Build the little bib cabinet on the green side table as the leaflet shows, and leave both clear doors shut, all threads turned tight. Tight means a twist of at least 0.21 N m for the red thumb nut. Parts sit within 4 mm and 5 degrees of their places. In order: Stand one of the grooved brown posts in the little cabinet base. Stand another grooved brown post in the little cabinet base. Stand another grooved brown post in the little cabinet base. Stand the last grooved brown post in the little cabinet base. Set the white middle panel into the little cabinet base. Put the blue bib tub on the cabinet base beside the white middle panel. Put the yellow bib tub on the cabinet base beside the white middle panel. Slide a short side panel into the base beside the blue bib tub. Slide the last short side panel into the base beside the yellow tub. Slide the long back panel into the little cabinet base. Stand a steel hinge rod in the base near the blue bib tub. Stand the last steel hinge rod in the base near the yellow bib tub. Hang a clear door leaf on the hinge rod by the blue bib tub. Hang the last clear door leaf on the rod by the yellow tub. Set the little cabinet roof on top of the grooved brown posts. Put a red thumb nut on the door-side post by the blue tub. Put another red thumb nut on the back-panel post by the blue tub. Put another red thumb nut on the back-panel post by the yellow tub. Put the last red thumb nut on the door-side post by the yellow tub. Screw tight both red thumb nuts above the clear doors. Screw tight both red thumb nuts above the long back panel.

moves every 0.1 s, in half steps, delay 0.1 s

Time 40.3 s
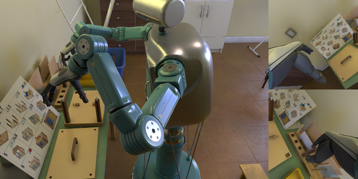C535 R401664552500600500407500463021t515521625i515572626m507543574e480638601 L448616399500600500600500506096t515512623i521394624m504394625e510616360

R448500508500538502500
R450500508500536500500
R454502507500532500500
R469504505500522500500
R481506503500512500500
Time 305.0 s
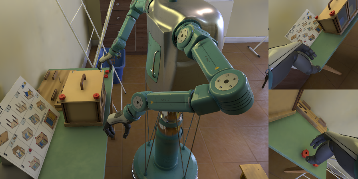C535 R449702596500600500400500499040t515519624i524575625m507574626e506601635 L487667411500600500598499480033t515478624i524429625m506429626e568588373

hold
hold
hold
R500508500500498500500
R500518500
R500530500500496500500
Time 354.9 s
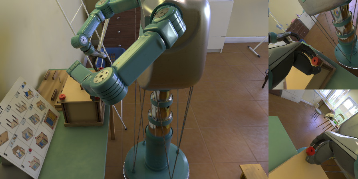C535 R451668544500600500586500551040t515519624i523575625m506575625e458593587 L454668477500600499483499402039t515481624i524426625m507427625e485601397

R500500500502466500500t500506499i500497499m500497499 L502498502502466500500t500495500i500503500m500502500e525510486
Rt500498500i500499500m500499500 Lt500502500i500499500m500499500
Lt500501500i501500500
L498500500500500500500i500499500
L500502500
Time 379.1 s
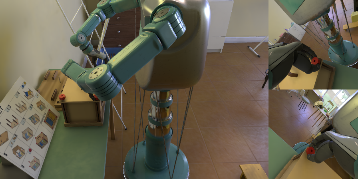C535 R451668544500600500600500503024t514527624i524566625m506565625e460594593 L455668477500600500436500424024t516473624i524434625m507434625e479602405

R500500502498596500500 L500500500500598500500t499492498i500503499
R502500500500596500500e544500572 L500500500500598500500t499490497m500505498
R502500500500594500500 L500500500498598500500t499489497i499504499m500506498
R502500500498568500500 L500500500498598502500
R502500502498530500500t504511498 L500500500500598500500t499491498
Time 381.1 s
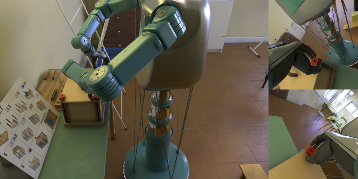C535 R451668544500600500577500563038t515522624i524573625m506575625e456592585 L454668477500600499458499409038t515480624i524426625m507427625e482602402

R500500500502472500500t500503500i500498500m500498500 L502500500502472500500t500493499i499503500m500504499
R500502500500494500500t500498500i501500500m500499500 L500500500t500499500i500502501m500501500
Ri500501500 L498500500500500500500i500501500
Ri500501500
Rt500500501i500499500 Lt500499500i500502500m500501500
Rt500504500i500495500m500496500 Lt500495500i500504500m500505500
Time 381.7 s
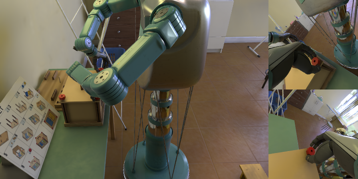C535 R451668544500600500568500573036t515521624i524573625m506573625e456591583 L455668477500600500470500405035t515478625i524428625m507428625e484602399

Rt500505500 Li500504500
Rt500505500i500495500m500496500 Lt500495500i500505500m500505500
Rt500504500i500496500m500496500 Lt500498500i500501500m500501500
Rt500501500i499500500m501500500 L500500500t501489497i499505499m499505498
Rt501511497i499496499m500496499 Lt502480493i499509497m499509496
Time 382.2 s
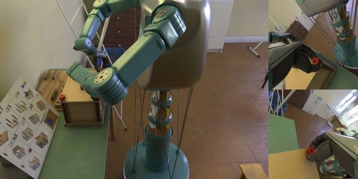C535 R451668544500600500569500573027t515525625i524567626m506567625e456591583 L455668477500600500470500405026t516473625i524432625m507432626e484602399

Rt502520494i499491497m500493497 Lt502478493i499510497m499511496
R500500502500502500500t502524492i499488496m499490496 Lt501479493i499511497m500512496
R500500502500526500500t501518494i499491497m500493497 L500500500500524500500t501479493
R502498502500558500500t501516495i498491498m500493498 L500500500500558500500
R500500502500578500500t503519495i498490498 L500500502500578500500t501480494i498509498
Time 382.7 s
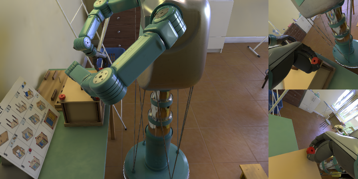C535 R451668544500600500577500563023t514528624i524566625m506566624e456591584 L455668477500600500459500409023t516471624i524434625m506433625e483602400

R500500502500584500500t505521493i498489497m500491497 L500500502500582500500t500485496i498507499m500509497
R502498500500578500500t506522493e516504541 L502498500500576500500t499486496i499506498m500508497
R502498500500566500500t506520494i498490497m499492497 L502498500498566500500i499507498
R500500500500560500500t506518495i499491498m499493498 L500500500498560500500t498488497i499505499m500506498
R500500500500558500500t506516496i499492498m499494498 L500500500500556500500t497487497i499506499
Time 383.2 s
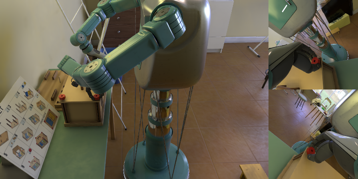C535 R451668544500600500600500501023t512528624i524565625m506566624e460594594 L455668477500600500411500455023t517472624i524434625m507434625e473602415

R500498500500540500500t506515496 L500498500500540500500t497486496i499507498m500507497e481490529
R502498500500518500500t507514496i498493498m500495498 Lt496487496
Rt508513497i498494498 Li500506498
Rt508512497m500496499 Lm500506498
L502500500500502500500
Lt495486496m500507498
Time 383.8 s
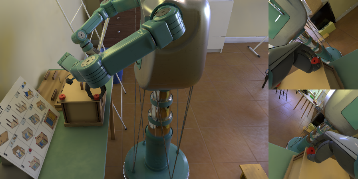C535 R451668544500600500597500477023t512528624i524565625m506566624e463595599 L455668477500600500403500476023t518472624i524434625m507434625e469601421

R500500500500506500500t508513497 L500500500500508500500
R500500500500528500500 L500500500500528500500
R500500502500546500500e519496535 L500500500500546500500
R502500502500548500500 L500498500500548500500
R502498502500544500500 L500500500500542500500
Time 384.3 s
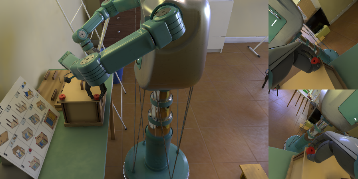C535 R451668544500600500590500457023t512528624i524566625m506566625e466594604 L455668477500600500400500499022t518472624i524434625m506434625e467600426

R500498502500540500500 L500500502500538502500
R500500502498540500500t510512497 L502500500500538502500t493487496
R502500502500540500500 L502500500498540500500
R502498502500536502500 L500500502498536500500
L500500502500520500500
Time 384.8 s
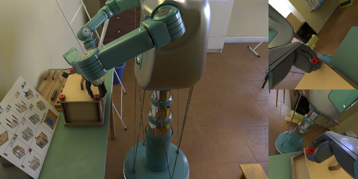C535 R451668544500600500570500429023t511528624i524566625m506566625e471595612 L455668477500600500406500533022t519471624i524434625m506434625e465599432

R500500502500508500500 Lt491488496
L500500500500502500500
hold
R502500502500496500500 L502500500500496500500
R502500502500474500500e482494483 L502500500500478500500e500498488
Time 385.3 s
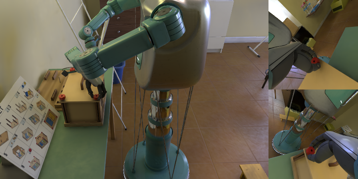C535 R451668544500600500566500425023t511528624i524566625m506566625e472595612 L455668477500600500407500537022t519471624i524434625m506434625e465599432

R500500502500454500500 L500500500500460500500
R500500502500444500500t511512497i498492498m500495498 L498500502500452500500
R502500502500450500500t505508498i499494499m500497499 L500500502500458500500t496492498i499503500m500505498
R501500504502470500500t498502500i500498500m500501500 L501500504500476500500t502498500i499500500m500502500
Rt495500500i501500500m500503501 Lt504501500i500499500m499501500
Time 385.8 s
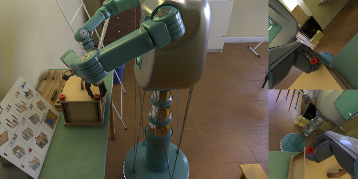C535 R451668543500600499589500454023t517528624i523567625m506564624e466595605 L455668476500600500400500506022t513471624i524435625m507432626e467600427

Rt496499500i501501500m500503501 L499500504t504502500i500498500m499500500
Rt498499499i500502499m500503500 Lt502502500i500497500m500499500
Rt499498500i500503500m500503500 Lt501502500i500497500m500498500
Rt500493500i500507500m500508500 Lt500507500i500493500m500493499
Rt501493500i500505500m500506500 Lt499506500m500494499
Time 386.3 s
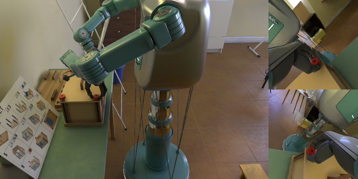C535 R451668544500600500591500458030t513525624i524570625m506569625e465595604 L455668477500600500400500503029t517475624i524431625m506430626e467600426

Rt502495500
Lt499502500m500499500
Ri500501500 Lt499501500
Rt501500500m501500500
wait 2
L500490500
L500478500
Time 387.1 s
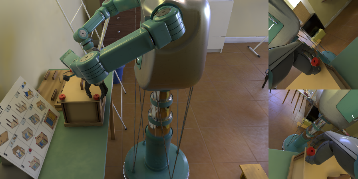C535 R451668544500600500591500458041t515519624i524575625m507574625e465595604 L455668477500600500400500503040t516481624i524426625m506425625e467600426

L500464500
L500456500
L500462500
L500472500
hold
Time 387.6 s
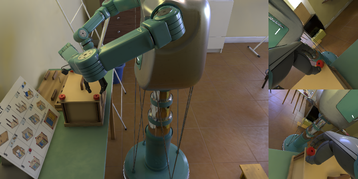C535 R451668544500600500591500458041t515519624i524575625m507574625e465595604 L455660477500600500400500503040t516481624i524426625m506425625e466596424

L500496500
hold
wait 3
L500500502
hold
hold
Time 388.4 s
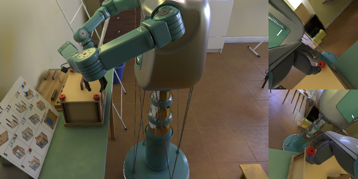C535 R451668544500600500591500458041t515519624i524575625m507574625e465595604 L455658477500600500400500503040t516481624i524426625m506425625e466596424

hold
R500490500
R500478500
R500464500
R500456500
R500462500
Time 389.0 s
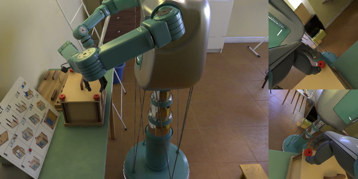C535 R451663544500600500591500458041t515519624i524575625m507574625e465593605 L455658477500600500400500503040t516481624i524426625m506425625e466596424

R502472500
R500486500
hold
R500500500
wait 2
B508495500
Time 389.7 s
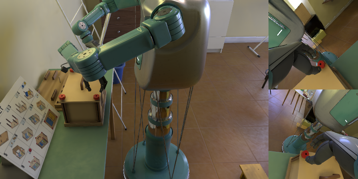C535 R451658544500600500591500458041t515519624i524575625m507574625e465590606 L455658477500600500400500503040t516481624i524426625m506425625e466596424

B522488500
B533482500
B535481500
L498500502 B527485500
B513493500
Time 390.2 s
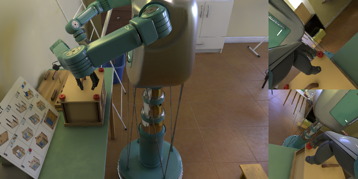C535 R438658551500600500591500458041t515519624i524575625m507574625e453590612 L441658483501600500400501503040t516481624i524426625m506425625e453596430

hold
hold
hold
hold
hold
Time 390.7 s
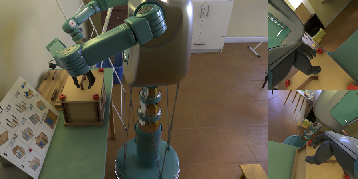C535 R436658552500600500591500458041t515519624i524575625m507574625e450590614 L439658485500600500400500503040t516481624i524426625m506425625e450596432

hold
hold
R500498500 L500498500
Re499506504 Le497506495
Re497512508 Le495514493
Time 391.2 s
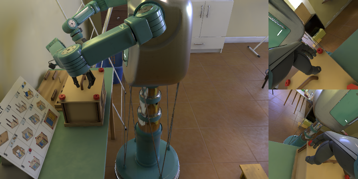C535 R435658552500600500591500458041t515519624i524575625m507574625e450591614 L439657485500600500400500503040t516481624i524426625m506425625e450596431

Re496518510 Le491520491
Re495520509 Le491520491
Re495522509 Le491522491
Re495522509 Le491522493
R500500500e495520507 L500500500e491522493
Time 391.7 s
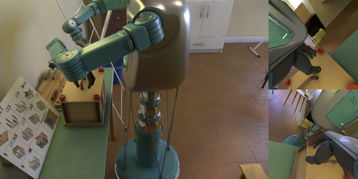C535 R436658552500600500591500458041t515519624i524575625m507574625e448596617 L439658485500600500400500503040t516481624i524426625m506425625e448602429

Re495518505 Le493518495
R500502500e495514503 L500502500e494514497
Re498508502 Le496508499
hold
R500500500
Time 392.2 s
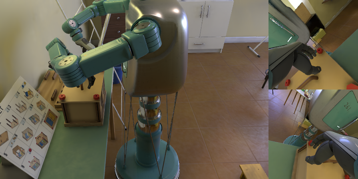C535 R435658552500600500591500458041t515519624i524575625m507574625e448599618 L439658485500600500400500503040t516481624i524426625m506425625e446605428

hold
hold
R485504494 L484504496e496488501
R466506487 L467506489e491478505
R439510478 L441510479e490480513
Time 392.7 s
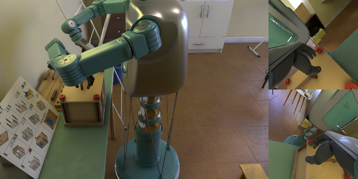C535 R432658551500600500591500458041t515519624i524575625m507574625e446599615 L436658484500600500400500503040t516481624i524426625m506425625e445603429

R418512469 L417512471
R410514466 L410514468e484484536
R414514466 L414514468e486480540
R435510476 L435510476e488486537
R460506486 L460506484
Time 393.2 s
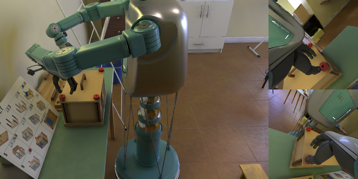C535 R413662543501600500591499458041t515519624i524575625m507574625e438601600 L416661477501600500400501503040t516481624i524426625m506425625e442599436

R481502493 L483504493
hold
hold
R502502500500500500500 L500500500
hold
hold
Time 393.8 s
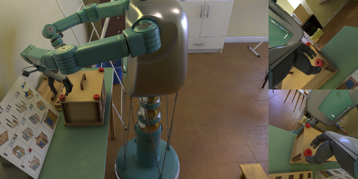C535 R409662542500600500591500458041t515519624i524575625m507574625e437601594 L413662475500600500400500503040t516481624i524426625m506425625e442599439

R498514500 L500514498
R498528498 L498528498
R500528498 L500530498
R500520498500494500500 L500520500500494500500
R500510500500462500500 L500510500500458502500
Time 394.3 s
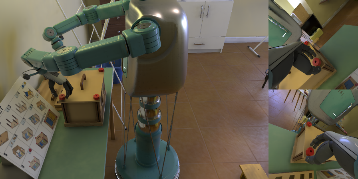C535 R409666542500600500591500458041t515519624i524575625m507574625e437603592 L413666475501600500400501503040t516481624i524426625m506425625e442601440

R500504500500426500500 L500504500500420502500e515508444
R500500498500408500500 L501502496500402500500
R500498498500412500500e489482442 L500500498502398500500
R500498500500444500500 L500498500502398500500
L500498500502398500500e549500408
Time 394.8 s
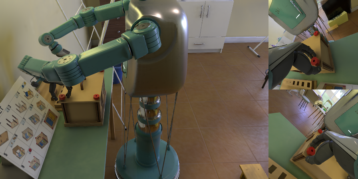C535 R409668541500600500599500517041t515519624i524575625m507574625e434602579 L412668475500600499420499441040t516481624i524426625m506425625e447604426

L500500500500398500500
L500500500502404500500
L502498500502440500500
L502498500502478500500
L500500502
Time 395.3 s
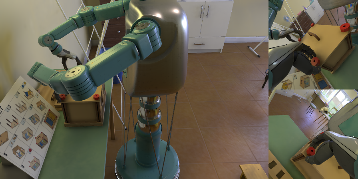C535 R409667542500600500597500526041t515519624i524575625m507574625e434601578 L413667475500600499488499401040t516481624i524426625m506425625e459603406

hold
Rt500503500i500498500m500498500 Lt499497500i500502500m500502500
R500500500500502500500t500508500i500492500m500492500 L500500500500502500500t499495500i500508500m500508500
R500500500500504500500t500502500i499500500m499500500 L500500500500506500500t500495500i500509500m500505500
R500500500500504500500t501506499i499498500m500498500 Lt500496500i500504500m500505500
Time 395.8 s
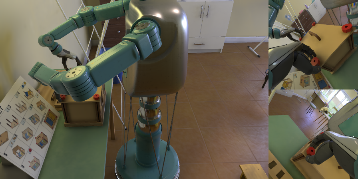C535 R409668542500600500597500525032t515523624i524570625m507570625e434601578 L413667475500600500489500401033t515478624i524430625m506430625e459604406

Rt500503500i500497500m500497500 Lt500496500i500503500m500504500
Ri500496500 Li500499500
R500500500500508500500t500497500i500496500m500495500 L500500500500506500500t500499500i499501500m500500499
R500502500500544500500t500501500i499500500m500499500 L500502500500538500500t501495499i499503499m500502499
R500502500500584500500t501506499i500498500m500498499 L500502500500574500500t501490497i499506499m500504498e459502556
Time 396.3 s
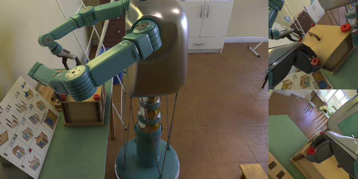C535 R409667541500600500598500521028t515525624i524568625m507568625e434601578 L413667475500600500485500401027t515475624i524432625m506433625e458604407

R500502502500604500500t501511498i500496499m500497498 L500500502500592500500t501488497m500505499
R499500504500608500500t501510498m500497499e522508594 L500500502500596500500t500489497i499506499m500506498
R502500502500608500500t502510498i499495499m500496499 L500498502498596500500m500507498
R500498500500608500500t502511498i499495499 L500498500498598500500t499489497
R500500500498608500500m499496499e545500598 L500500500498598500500e467486584
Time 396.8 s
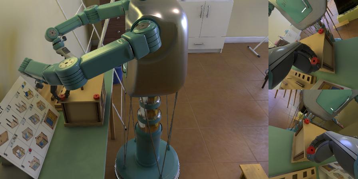C535 R409668542500600501572501431024t514528624i524567625m507566625e441605603 L413668475500600500415500447023t517473624i523434625m506434625e445604430

R502500500498608500500t503512497i499493498m499494498 L500498500500596500500
R502500500498602500500 L498498500500590500500
R502500500500594500500t503511497 L498498500498582502500t498490498
R502498500498570500500t501505499i500497500m500498500 L500498500498562502500t499495499i500503499m500503499
R502498498498536502500t499500500i500501500m500501500 L500498500500534500500t501500500i500499500m500500499
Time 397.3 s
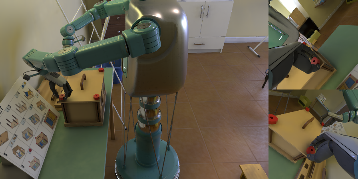C535 R409668542500600501490501401023t515528624i524567625m506565624e451602621 L413668475500600500403500525024t516473624i523435625m506434625e441601443

R500498498498512500500t500499500i500501500m500502500 L500500500500512500500t500501500m500499500
R500500498500504500500t500499500i500502500m500502500 L500500500t500501500i500498500m500498500
R500500500500478500500t500498500i500503500m500502500 L500500500500476500500t500502500i500498500m500498500e501496494
R500500500502442500500t500497500i500504500m500504500 L500500500500440500500t500503500i500497500m500496500
R500500500500416500500t501493500i500505500m500506500 L498500498500416500500t499506500i500493500m500494500
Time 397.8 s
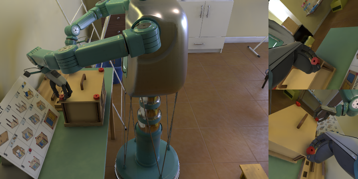C535 R409668542500600500491500400029t514525624i524570625m506568625e450602619 L413667475500600500402500522029t517475624i524432625m506431625e442601442

R500502498498408500500t501494500m500506500e461510439 L500502498500408500500t499505500
R500500498500406500500t501496500 L500500500500406500500
R500498500500406500500 L500500500500406500500m500498500e526504423
R500500500500404500500 L500500498500406500500t499501500
R498500500500404500500 L500500500500406500500
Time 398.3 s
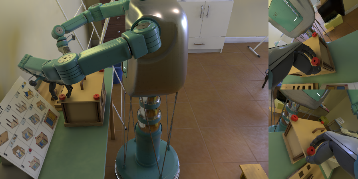C535 R409668542500600500562500421040t515519624i524574625m506575625e442604605 L413668475500600499414500449040t516481624i524425625m506426625e446603428

R500500500502406502500t501502500i500499500 L500500500502406500500t499498500i500501500
R500500500502406502500t501506500i500497500m500498500e476486417 L500500498502406500500t500494500i500503500m500502500e549496421
R500500500502426500500t500502500i500498500 L502498500502428500500t500499500i500501500m500500501
R498500500502464500500t500503500i500498500m500499500 L502500500502464500500t500495500i500503500m500503500
Rt500499500i499500500m500499500 Lt500501500i500501500m500502500
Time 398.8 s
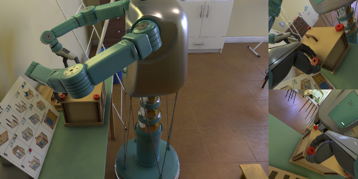C535 R409667541501600500600499494035t515523624i524572625m506573625e435602583 L413667475500600500480500402036t515478624i524427625m506426625e458603408

Ri500501500 L500500502
Ri500501500
R500500500500484500500t500499500 L500500500500494500500
R500500500500458500500 L500502500500482500500t500501500
R500500500500458500500t500504500i500495500m500496500 L502502498500482500500t500496500i500505500m500505500
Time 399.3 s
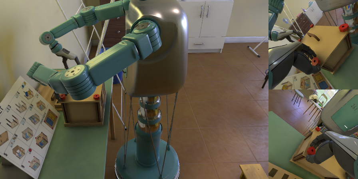C535 R409668542501600500600499499036t515522624i524573625m506573625e435602582 L412667475500600500484500401035t515478624i524428625m506428625e458603407

L502500498500494500500
R500500500t500504500i500495500m500496500 L500500500500502500500t500496500i500505500m500505500
R500500500500502502500t500504500i500496500m500496500 Lt500496500i500504500m500504500
Rt499500500i500499500m500501500 L500500500500502500500t500499500i500501500m500501500
Rt500505499i500498499m500499499 Lt500494499i500503499m500502499
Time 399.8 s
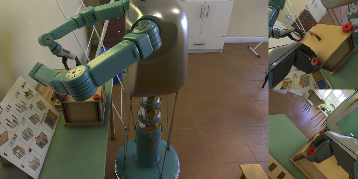C535 R409668542500600500598500517027t515526624i524567626m506568625e434602579 L413668475500600500490500400027t515475624i524433626m506433625e459603406

R500500500500524500500t501510498i499496499m500497499 L500500500498522500500t501489497i499505498m500504498
R500502500500564500500m500496499e504504539 L500500500498560500500t501488497i499506498m500505498
R500502502500592500500t501507498m500497499 L498500502500588500500t500488497i499506499m500507498
R500500502500602500500t501508498i499494499m500496499 L500500502500598500500
R500500500498606500500t502510498m500495499e528510593 L500500502500600500500e450492587
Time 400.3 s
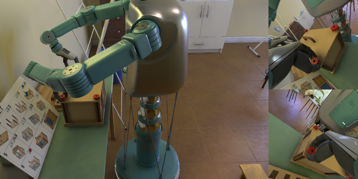C535 R409668542499600501595501469025t515527624i524567625m506568625e437603592 L413668475500600500446500416024t516473624i524434625m506434625e451605418

R500500500498606500500t502511497i499493498 L500500500500600500500i499506498m500506498
R500500502500604500500t502512497m500495499 L500500500498600500500
R500500502500604500500e545496590 L500500500498600500500
R500500500498602500500 L500498500498596500500
R500500500498598500500 L500498500498592502500e484484552
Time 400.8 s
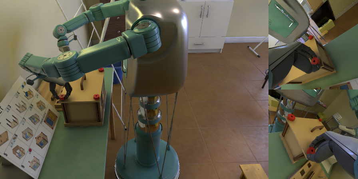C535 R409668542500600501529501404024t515528624i524566625m506567625e447603615 L413668475500600501400501490024t516473624i524435625m507434625e442602439

R500500500500582500500t502508498i499496499m500497499 L498500500500580502500t499492498i500504499m500504499
R500500500498550500500t500502500i500499500m500499500 L498500500500548500500t500498500i500501500m500501500
R500500500498522500500t500499500i500501500m500501500 L500498500498520500500t500501500i500499500m500499500
R500500500500506500500t500499500i500502500m500502500 Lt500501500i500499500m500499500
R500500500502490500500t500498500i500502500m500502500e495494495 L500500500500490500500t500502500i500498500m500498500
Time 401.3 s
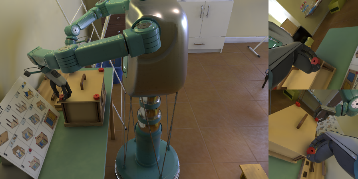C535 R409668542500600500480500402027t514526624i524567625m506568625e452601622 L413668475500600500407500537026t517475624i524433625m507433625e441600444

R500502500502456500500t500498500i500503500m500503500 L500500500500456500500t500502500i500497500m500497500
R500500500500426500500t501494500i500506500m500506500 L500502498500424500500t499506500i500494500m500493500
R500500498498410500500m500505500 L498502498500410500500i500494500e512508449
R500498498498406500500 L500500500500406500500
R500500498500404500500t500498500 L500498500500406500500
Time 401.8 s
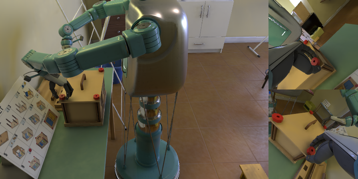C535 R409668542500600500525500403038t515521624i524573625m506574625e447603615 L413668475500600500400500492037t516479624i524428625m507427626e442602438

R500500498500404500500e457496412 L500500498500406500500i500499500e531508420
R500500500502406500500t500499500 L500500498500406500500
R498500500502406502500t500502500i500498500m500498500 L500500500502406500500t499499500m500501500
R500500500502406502500t500505500 L500500500502406500500t500494499i500502500m500503499e549500419
R500500500502414500500t500502500 L502500498502416500500t500498500m500502500
